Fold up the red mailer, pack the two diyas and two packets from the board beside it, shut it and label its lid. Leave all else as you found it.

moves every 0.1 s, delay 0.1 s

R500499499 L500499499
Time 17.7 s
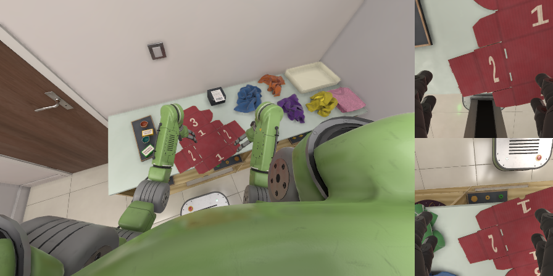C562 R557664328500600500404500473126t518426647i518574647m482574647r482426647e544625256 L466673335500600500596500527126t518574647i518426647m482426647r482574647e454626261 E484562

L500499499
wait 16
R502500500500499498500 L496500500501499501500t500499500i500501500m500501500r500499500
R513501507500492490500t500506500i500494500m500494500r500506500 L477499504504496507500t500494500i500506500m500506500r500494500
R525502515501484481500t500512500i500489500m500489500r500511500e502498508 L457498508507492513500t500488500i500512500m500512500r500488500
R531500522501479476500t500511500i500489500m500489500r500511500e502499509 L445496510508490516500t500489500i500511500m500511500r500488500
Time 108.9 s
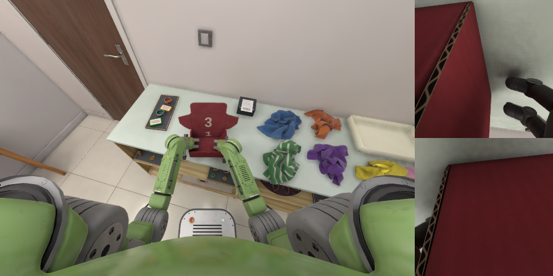C557 R525684357497582558400493505037t518463641i518516627m482516627r482470630e549633247 L476685362515582555401508515036t518533636i518480629m482480629r482533633e453639251 E500557

R502496499499500496500t500499497i500521501m500508502 L497494494500493505500t501498495m500490501
R502494498498500496500t500501496i500511500 L498493495499495504500i500494501
R501491497496500498500t500504494i500496500 L498492495497497503500m500497501
R501490496495499499500t500505493i500489500m500501500 L499490496495499501500
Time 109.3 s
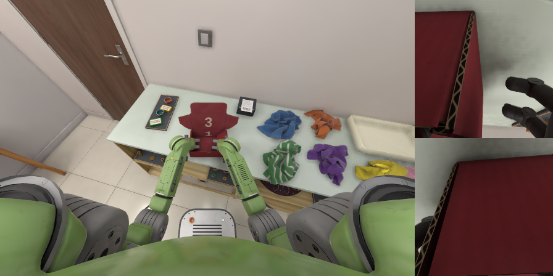C557 R526683357502583556400499505067t518461639i518544631m482530630r482469630e549632249 L474682359504583556400501506045t519531631i518470630m482470630r482531631e453638250 E500557

R500489497494499500500t500504495i500487500 L500489496494500500500
R500488497494500500500t500503497i500487499r500501500 L500488497494500500500
R500491498t500502500i500491499m500497499r500504499 L500492498
Rt500505500i500492499m500493498r500508498
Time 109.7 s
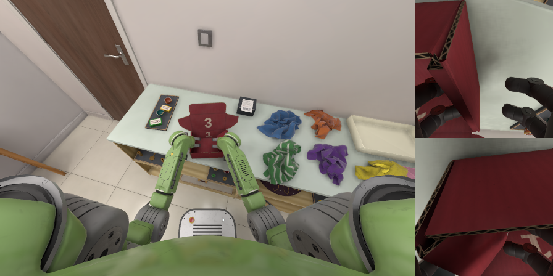C557 R526679356502587550400500504052t518467632i518535631m482531630r482468631e548630251 L474678358502587550400500505046t519531630i518469631m482469631r482531631e453637253 E500557

Rt500508499i500489497m500489497r500512496 L500500498499500500500
Rt500506499i500493498m500492498r500508497
Rt500506497i500491498m500493500r500507499
Rt500503498i500495500m500497501r500503501
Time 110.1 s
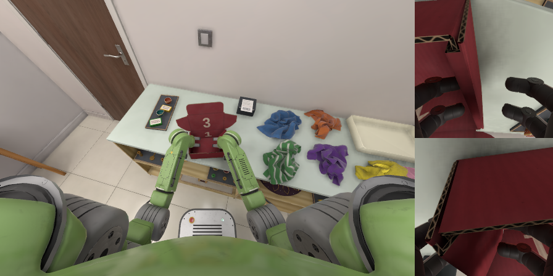C557 R526678356502587549400500504036t518473631i518526629m482522628r482477628e548630252 L474678358502588548400500504046t519531630i518469631m482469631r482531631e454637254 E500557

hold
hold
Rt500501500m500500501
R500501499501500500500i500499500m500501501 L500495499498500500500t500493500i500506500m500506500r500495500
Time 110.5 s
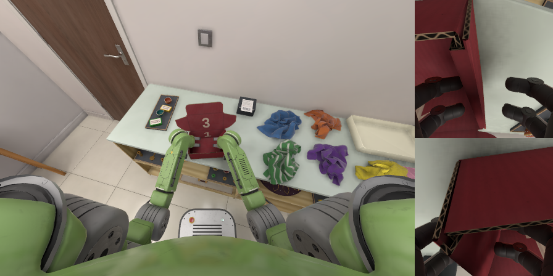C557 R526678356502587549400500504031t518476630i518522630m482519629r482479629e548630252 L474678358502588548400500504046t519531630i518469631m482469631r482531631e454637254 E500557

R500505500504501499500 L500488499493500500500i500510500m500510500
R500508500507501498500t500500501m500501501r500500501 L501483499489500499500i500505500m500505500r500495500
R500509501508501497500m500501501r500499501 L501481499487500499500i500505500m500505500r500495500
R500507501508501498500t500503499i500495498m500496498r500505498 L501481498487500499500t500499500i500503500m500503500r500495500
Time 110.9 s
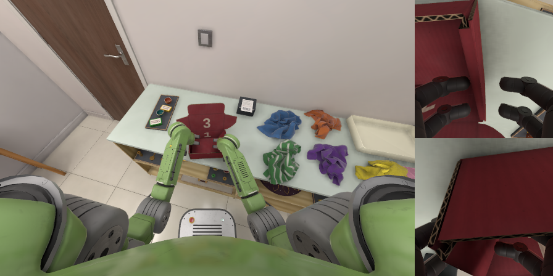C557 R526680356504584554400502505031t518476631i518522630m482520630r482478630e548631250 L474673357503592539400501504032t519525630i518476631m482476631r482526631e455634259 E500557

R500506500507501498500t500509495i500487494m500488494r500513494 L500480498487500499500t500498500r500495500
R500506499505501499500t500514493i500481490m500481490r500520490 L504484498486501497500t500497500r500497500
R500505499i500483491m500484491 L509489497485501495500t499500500i500502499m500502499r500498499
R499504499t500510498i500486495m500485493r500514495 L514494496484501493500t500497498i500507497m500507497r500493497
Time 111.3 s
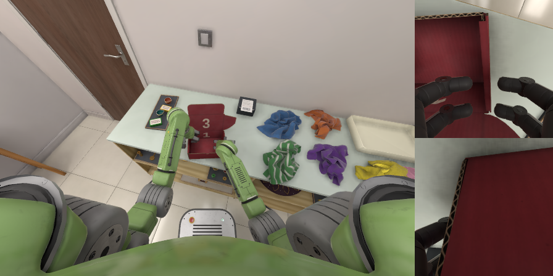C557 R526683357507579561400503507007t518486626i518509623m482511626r482488625e549633247 L475666356506598521400505505027t519522630i518479630m482479630r482521631e456628269 E500557

R500504499m500485493 L518498496483502491500t500501500i500501500m500501500r500499500
R500505499500500500500 L516500497486502492500t500497499i500504499m500504499r500496499
R501507500i500489494m500485490r500514494 L509500498492501495500t500499502i500497502m500497502r500503502
Lt500499501i500497501r500503501
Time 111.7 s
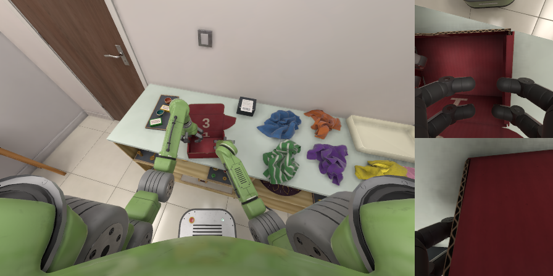C557 R526682357507578562400503507005t518487627i518508625m482510627r482488627e549633247 L482666355516599500401516505022t518521629i518483629m482483629r482517630e458621280 E500557

hold
Ri500488493r500514494
Lm500499500
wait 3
Rt501506498i500488492m500485489r500513495
L501501502
hold
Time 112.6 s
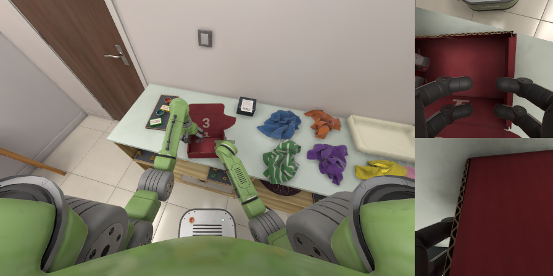C557 R526682357507578562400503507005t518487628i518508625m482510627r482488627e549633247 L482666354518598499402518504025t518521631i518480630m482480631r482520631e458620281 E500557

hold
hold
Rt500505499m500486490r500511497 L499504497500496500500
Rt500503500i500490493m500488491r500509498 L499509494500494500500
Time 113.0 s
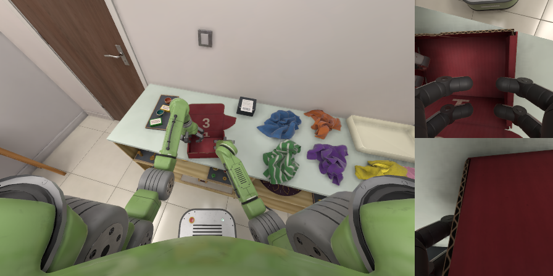C557 R526682357507578562400503507006t519487628i518508624m482510627r482488627e549633247 L483666355517598499402518504025t518521631i518480630m482480631r482520631e458620282 E500557

Ri500491494m500489492r500507499 L499512495500495500500
R501507499t500502501i500493495m500490493r500507499 L500511498
Rt500501501m500491494r500506499 L500510500
R501507499i500494496m500492494r500505499 L500510500
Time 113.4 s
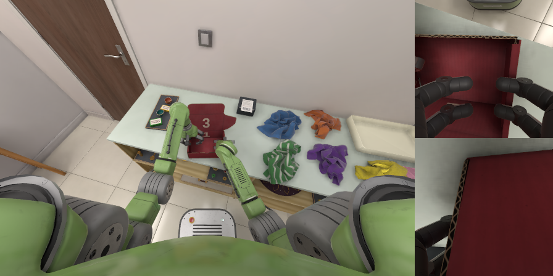C557 R526683358507578562400503507006t519486628i518508624m482509626r482488628e550633247 L482670353517598500402517498025t518521631i518480630m482480631r482520631e458623279 E500557

R501507500499499500500i500495497m500493496r500505500 L500513500
R500507501499497499500 L500516499
R500507502499496500500 L501516499t500503504r500503503
R499507503499496500500t500501500m500494496 Lt500504505r500504504
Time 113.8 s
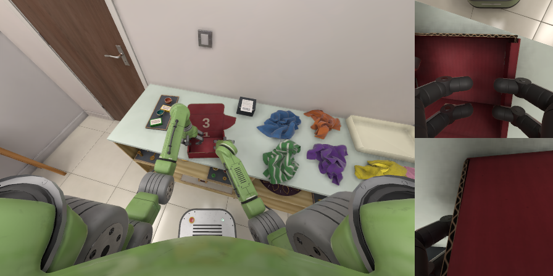C557 R526683359506578562400504505006t519485629i518507623m482508626r482487629e549633249 L482671355516599501401516498022t518518627i518480630m482480631r482518628e458623280 E500557

R499510503499497500500i500496498m500495497 L501512499t500505506r500505504
R500512503 L501509499r500505504
R500514503m500497499r500507498 L501506499t500506506r500505504
R500514502 L500504499r500505504
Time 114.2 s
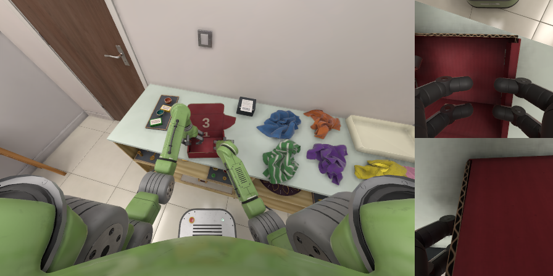C557 R525684359503578562400503501006t519485629i518507622m482507624r482486630e549633248 L482671354516599501401516498023t518519629i518480630m482480631r482519629e458623280 E500557

R501516501t500504497i500500504m500498502r500509495
R501518501 Lt500504503r500504502
R501520501m500498500
R500522500i500499500 Lr500503501
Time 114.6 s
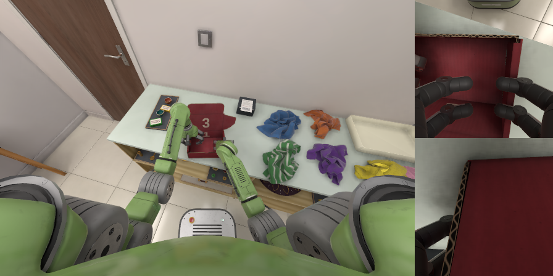C557 R525685359504579562400504502006t519485628i518507625m482508626r482486628e549634249 L482670354517599501401517498025t518521632i518480630m482480631r482521632e458623280 E500557

R500522500
Lr500502501
Lr500502500
Lt500503502
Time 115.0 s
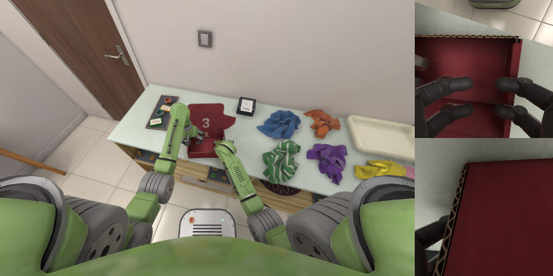C557 R525686360506579560400505503006t519485628i518507626m482508626r482486628e548634251 L482670354517599501401517498025t518521631i518480630m482480631r482522632e458623280 E500557

Lr500501500
hold
Rt500502500m500498500r500507498
R500518500t500501500m500499500r500503500
Rt500499500i500501500m500501500r500500501 Lt500504502
R500517500t500499500i500502500m500502500r500499500
R501516500t500499499i500503500m500503500r500499499 Lr500501500
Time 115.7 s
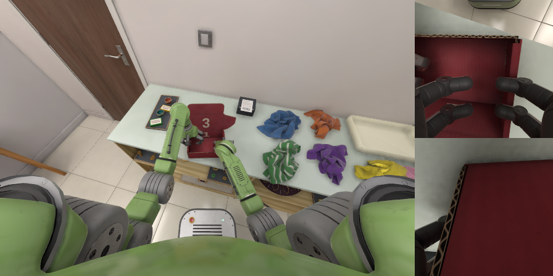C557 R525687359506580560400505503007t519484628i518507625m482507626r482484629e548633251 L482670354517599501401517498025t518520631i518480630m482480631r482521631e458623280 E500557

Rt500499499i500503500m500503500r500499499 Lt500504502r500501500
R502513500t500497500i500504500m500504500r500498499 Lr500500501
R502508500 Lr500500501
R502503500t500498500r500499500
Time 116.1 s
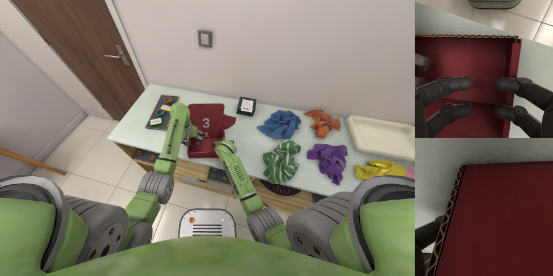C557 R525687359505581559400505502014t519481628i518510626m482511626r482481628e548633251 L482670354517599501401517498024t518520630i518480630m482480631r482521630e458623280 E500557

R503498500 L500505500
R502494500t500501500 Lt500505503
R502491499502498502500i500503501m500503501
R501490499500497502500t500501502i500505503m500505503r500501502
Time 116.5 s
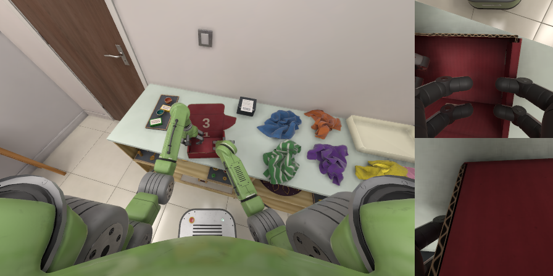C557 R525686358505580560400505502017t519479628i518512626m482513626r482480628e549633249 L482670353517599500401517498024t518520630i518480630m482480631r482520630e458623279 E500557

R500490499498497502500i500506504m500506504r500500502
R499492500497498501500t500500502i500505503m500505503 Lr500501501
R499496500498498501500i500503502m500503502r500499501
Ri500502501m500502501
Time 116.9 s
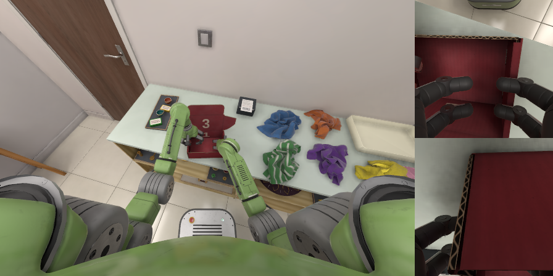C557 R525682358501581558400502499022t519480630i518518629m482518629r482480630e549632249 L482670353517599500401517498025t519521630i518480630m482480631r482520631e457623279 E500557

R500500500
Lt500503503
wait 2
R500501500
hold
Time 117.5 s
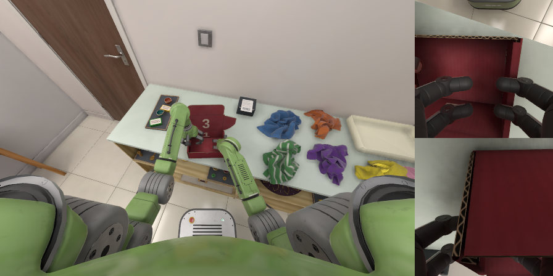C557 R525682358500582558400502497024t519480630i518520630m482520630r482480630e549632249 L482670353517599500401517498025t519521630i518480630m482480631r482520631e457623279 E500557

R500501500500501500500
Lr500502500
hold
R500500500
R500494499495500500500 Lt499503504
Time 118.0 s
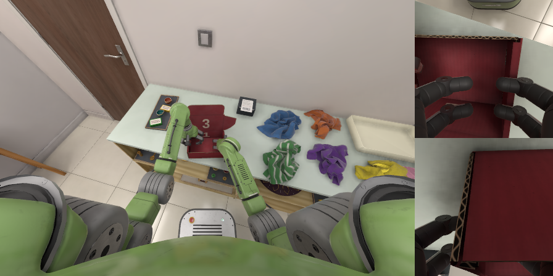C557 R525682358500582558400502498024t519480630i518520630m482520630r482480630e549632249 L482670353517599500401517498025t519521630i518480630m482480631r482521630e457623279 E500557

R501482499487500502500
R501471498480500503500 Lr500501501
R500466497475499503500 Lr500500501
R497469497474499503500
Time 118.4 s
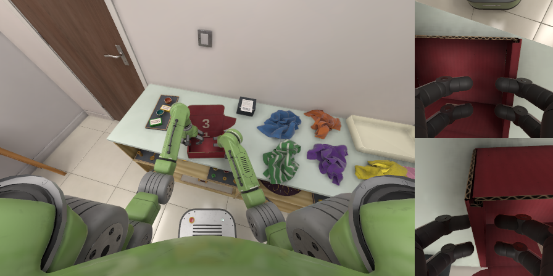C557 R525676357498589545400499498024t519480630i518520630m482520630r482480630e547629256 L482670353517599500401517498024t518520631i518480630m482480631r482521630e457623279 E500557

R491478497476498505500 Lt500504503
R484490496478498508500
R479499496480498510500
R482502497485499509500
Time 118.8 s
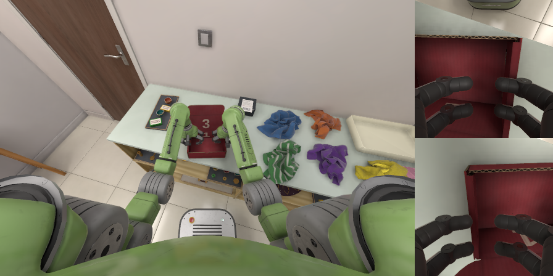C557 R522667355490599513400491497024t519480630i518520630m482520630r482480630e544618272 L482670353516599500401516498024t518520631i518480630m482480631r482521631e458623279 E500557

R490501498
Lt500504502
hold
hold
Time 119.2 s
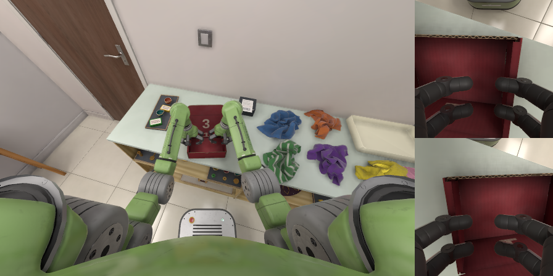C557 R517668353483598500402483498024t519480630i518520630m482520630r482480630e543615278 L482670353516599500401516498024t518520631i518480630m482480631r482521631e458623279 E500557

R500505500 L497496498501500500500r500499500
R500510500 L494485496502500501500e499501497
R499513499 L486476495504500504500
R499512498500499500500 L476474493505500506500t500498499
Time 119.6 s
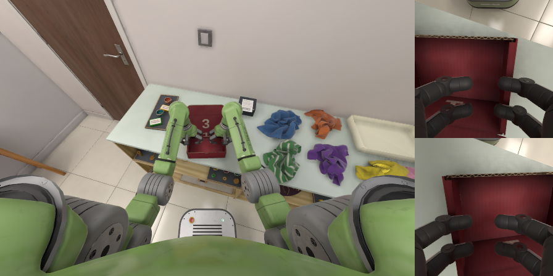C557 R517669353483598500402483498023t519481630i518520630m482520630r482480630e543615278 L480666352515599502401515498028t518524633i518480630m482480631r482520631e457622277 E500557

R499514497t500498502 L464477491505500507500t500497498
R499518497 L455483490503500506500
R499518498r500498502 L449488491502500505500
R499515497t499496505r500498503 L446491492501501505500
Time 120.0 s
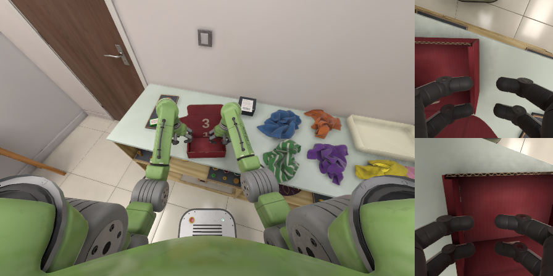C557 R517671355484599501401484497022t519482628i518520630m482520630r482481629e543616280 L464657350507599509400507499025t518521631i518480630m482480631r482520631e454621273 E500557

R500505497t499495505r500497503 L445491492501501505500
R502494497499500502500t499495505r500497503 L449491492501501505500
R508482497502500500500t500495505r500497503 L467494494
R517473497505501497500t500497502r500499501
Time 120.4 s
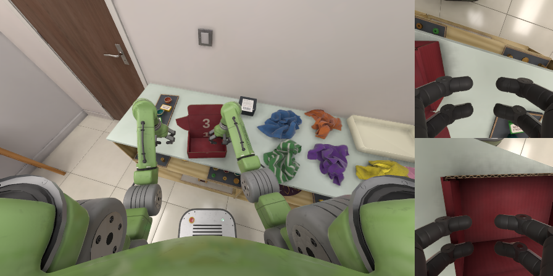C557 R518669353485599500401485498026t518478632i518520630m482520630r482479631e543615278 L443654345501599511400501500025t518521631i518480630m482480631r482520631e450621268 E500557

R530474498505501495500t500501498r500501499
R542481501504501494500t500503497
R550488506503500496500 L501499499
R555493509502500497500
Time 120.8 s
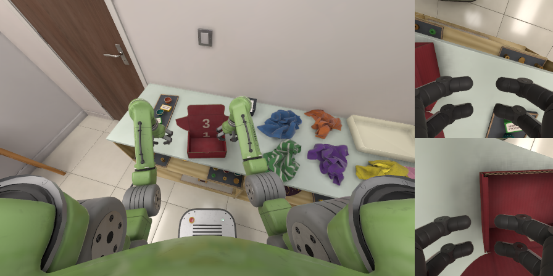C557 R531659354492599507400492498025t518479631i518520630m482520630r482479631e546613275 L442653345500599511400500500025t518521631i518480630m482480631r482520631e449621268 E500557

R557495511501501498500
R557496511501501498500
R557495510501501497500
R557495509
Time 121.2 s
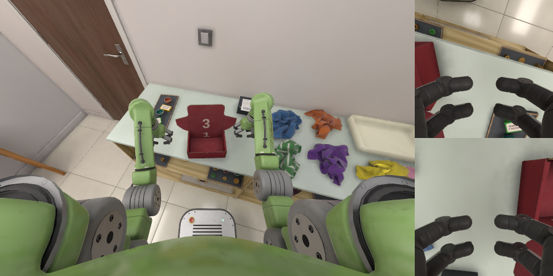C557 R554658358494599508400494499024t518479631i518520630m482520630r482479631e552612277 L442653345500599510400500500025t518521631i518480630m482480631r482520631e449620267 E500557

R557494509501501497500
R557494510
R557495510501501497500
R557495510
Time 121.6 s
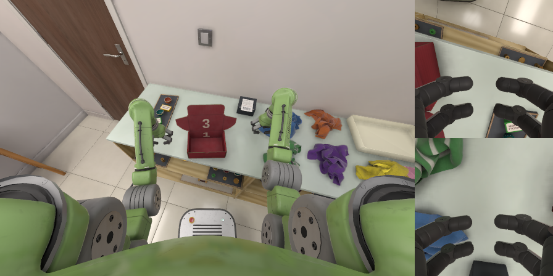C557 R578655363496600509400496500024t518479631i518520630m482520630r482479631e560610283 L442653345500599511400500500025t518521631i518480630m482480631r482520631e449621267 E500557

R556495510501501497500
R553494509
R533496505501500498500
R512498501
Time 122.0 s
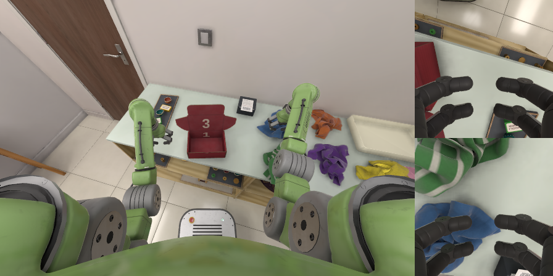C557 R600654366499600509400499500024t518479631i518520630m482520630r482479631e569607290 L442653345500599511400500500025t518521631i518480630m482480631r482520631e449621267 E500557

R500499499
hold
hold
hold
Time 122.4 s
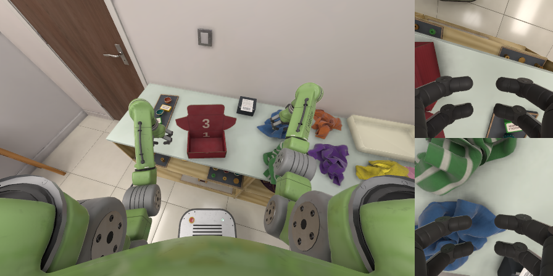C557 R602654367500599510400500500024t518479631i518520630m482520630r482479631e571606291 L442653345500599511400500500025t518521631i518480630m482480631r482520631e449621267 E500557

R499499500
R498499499 L499499498
hold
hold
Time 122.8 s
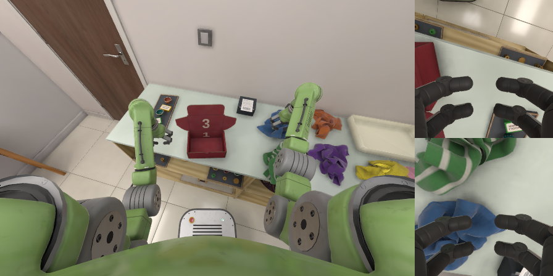C557 R601654367500599510400500500024t518479631i518520630m482520630r482479631e571606291 L441653345500599511400500500025t518521631i518480630m482480631r482520631e449620267 E500557

hold
hold
B500502499
B501507495
B503516489
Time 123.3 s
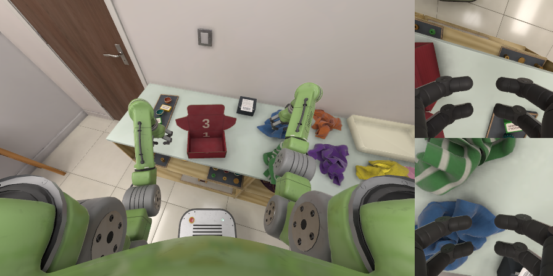C557 R601654367500599510400500500024t518479631i518520630m482520630r482479631e570606291 L441653345500599511400500500025t518521631i518480630m482480631r482520631e449620267 E500557

B506525483
B507534478
B509542473
B510549468
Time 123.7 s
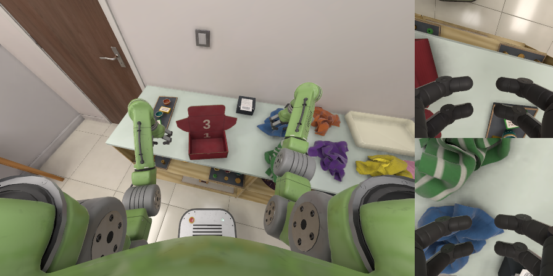C557 R600654367500599510400500500024t518479631i518520630m482520630r482479631e569606291 L440653345500599511400500500025t518521631i518480630m482480631r482520631e447621267 E500557

B512554463
R500499499 B513559460
B515563457
B516566455
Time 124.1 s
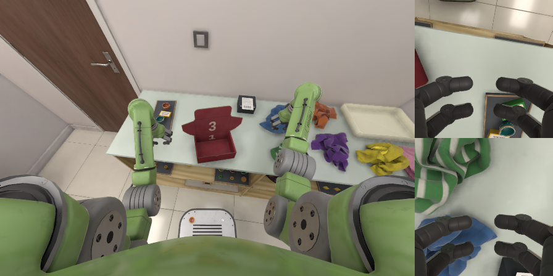C557 R601653367500599510400500500024t518479631i518520630m482520630r482479631e570606291 L441653345500599511400500500025t518521631i518480630m482480631r482520631e448621267 E500557

B516569454
B516570454
B516569454
B516567454
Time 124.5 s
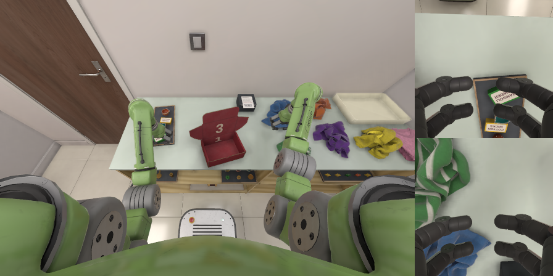C557 R601654367500599510400500500024t518479631i518520630m482520630r482479631e571606291 L441653345500599510400500500025t518521631i518480630m482480631r482520631e449620267 E500557

B515565456
B514561459
B513557462
B511551465
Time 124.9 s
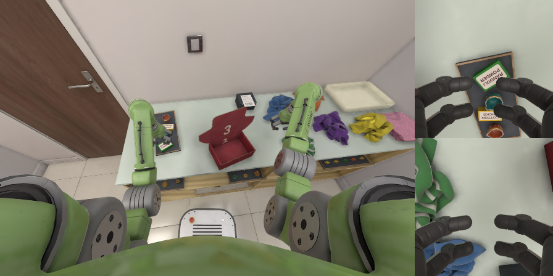C557 R601653367500599510400500500024t518479631i518520630m482520630r482479631e571606291 L442653345500599511400500500025t518521631i518480630m482480631r482520631e449620267 E500557

B510545470
B508537475
B506530480
B504521486
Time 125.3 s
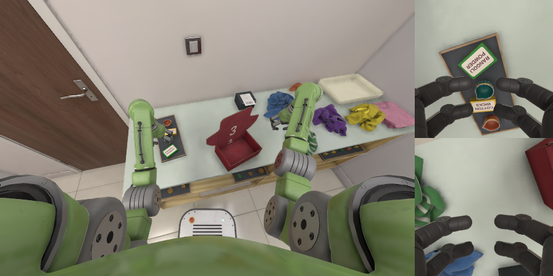C557 R602653367500599510400500500024t518479631i518520630m482520630r482479631e572606291 L442653345500599511400500500025t518521631i518480630m482480631r482520631e450620267 E500557

B502512492
hold
hold
hold
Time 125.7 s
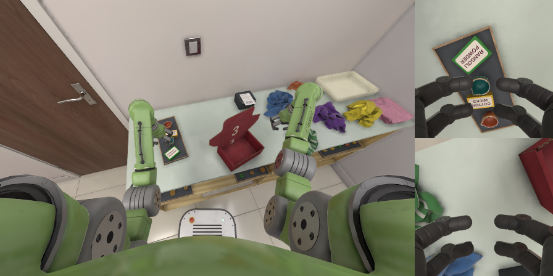C557 R602653366500599510400500500024t518479631i518520630m482520630r482479631e572606291 L442653344500599510400500500025t518521631i518480630m482480631r482520631e450620267 E500557

hold
hold
hold
Lt500501501i500499501m500499501r500502501
